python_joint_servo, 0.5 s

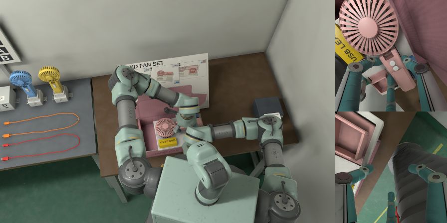R joints 68 0 -104 110 -148 104 56, 296 73 894, 0 -1 -100, -91 -41 0, 88, tips 0 -52 146, 44 26 146, -45 26 146. L joints 88 29 -119 114 -131 78 94, 426 138 917, 7 5 -100, 90 42 8, 47, tips 0 34 154, 26 -15 146, -26 -16 146. Torso joints 486. Base. Camera -211 51 2299, 44 12 -89, 25 -97 0
right.servo_j([1.181, 0.007, -1.807, 1.917, -2.589, 1.819, 0.980])
right.gripper.move(0.088)
right.move_thumb(0.000, -0.052, 0.146)
right.move_index(0.044, 0.026, 0.146)
right.move_middle(-0.045, 0.026, 0.146)
left.servo_j([1.538, 0.506, -2.083, 1.986, -2.293, 1.360, 1.638])
left.gripper.move(0.047)
left.move_thumb(0.000, 0.034, 0.154)
left.move_index(0.026, -0.015, 0.146)
left.move_middle(-0.026, -0.016, 0.146)
torso.move(0.486)
base.move(0.000, 0.000, 0.000)

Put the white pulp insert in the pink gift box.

right.servo_j([1.182, 0.008, -1.807, 1.916, -2.594, 1.814, 0.977])
right.gripper.move(0.100)
right.move_thumb(0.000, -0.068, 0.145)
right.move_index(0.045, 0.026, 0.146)
left.servo_j([1.534, 0.507, -2.080, 1.980, -2.273, 1.353, 1.621])
left.gripper.move(0.032)
left.move_thumb(0.000, 0.008, 0.147)
left.move_index(0.025, -0.011, 0.146)
left.move_middle(-0.025, -0.011, 0.146)
